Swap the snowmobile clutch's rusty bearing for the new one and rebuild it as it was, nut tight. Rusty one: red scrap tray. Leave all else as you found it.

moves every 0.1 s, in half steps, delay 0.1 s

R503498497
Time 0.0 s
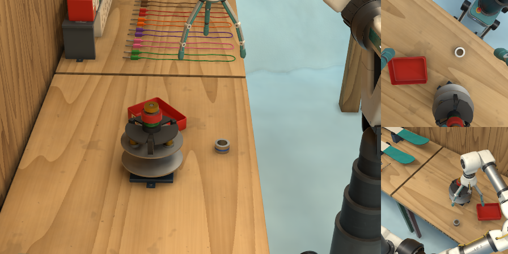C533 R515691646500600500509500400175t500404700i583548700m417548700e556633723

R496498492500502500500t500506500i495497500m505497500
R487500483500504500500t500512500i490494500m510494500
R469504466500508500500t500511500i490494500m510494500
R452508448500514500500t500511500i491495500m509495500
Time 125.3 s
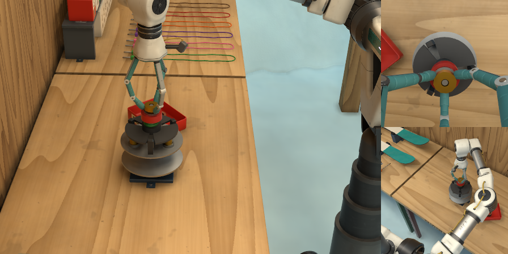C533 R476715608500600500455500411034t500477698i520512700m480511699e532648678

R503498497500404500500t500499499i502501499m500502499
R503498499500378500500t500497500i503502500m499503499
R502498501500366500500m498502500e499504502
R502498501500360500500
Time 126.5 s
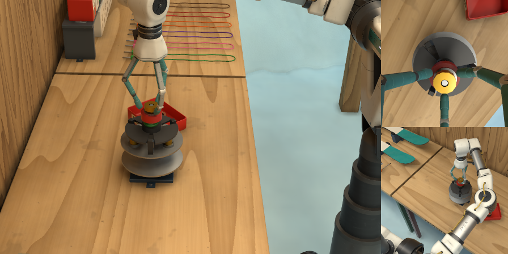C533 R476715608500600500598500518045t500471699i525514699m475515700e532652678

R503498499500360500500
R503498497499360502500
R503496497499360502500
R503496499499358502500
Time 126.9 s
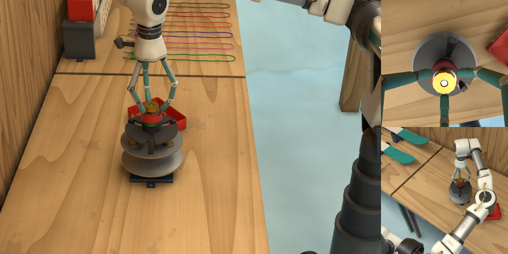C533 R476715608500600500554500584045t500471699i525514699m475515700e531653678

R504498499500358500500
R503498499500358500500
R503498497500360500500
R503498497500360500500
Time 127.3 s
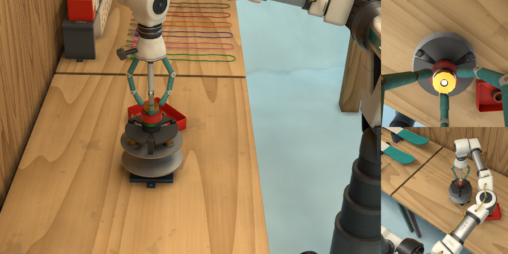C533 R476715608500600500474500597045t500471699i525514699m475515700e531654678

R503498497502360501500
R503498499500358500500
R503496499500358500500
R503498499500358500500
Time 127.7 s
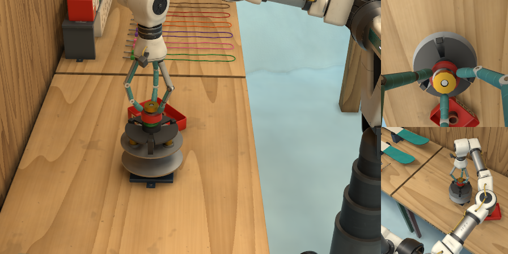C533 R477715608500600500412500547045t500471699i525514699m475515700e531655678

R503498499499360502500e500498500
R503498497500370500500
R503496499500388500500
R503496499500418500500
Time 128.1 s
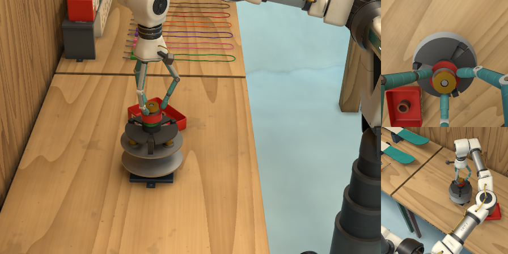C533 R477715608500600500405500470045t500471699i525514699m475515700e531655678

R503498499500452500500
hold
hold
hold
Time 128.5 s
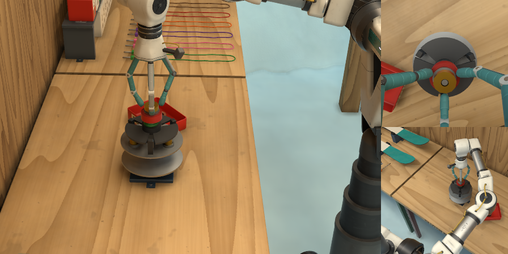C533 R477715608500600500417500444045t500471699i525514699m475515700e531655678

hold
R503498497500506500500t500505500i496498500m505497500
R503498497500516500500t500511500i491495500m510494500
R503498497500534500500t500501500i499499500m502499500
R503498499500556500500t500509497i488493496m513493495
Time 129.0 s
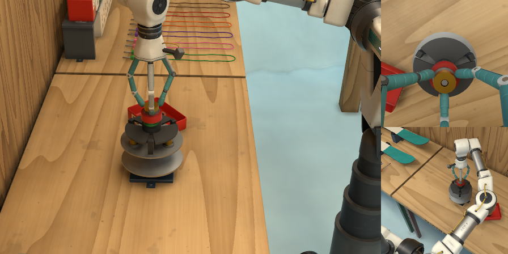C533 R477715608500600500414500448034t500477700i521512700m480512700e531655678

R503498499500584500500t500524491i470483487m530481486
R503496499500606500500t500527490i467481485m534478484
R503496497502620501500i468482486m531479485
R503496497502626501500
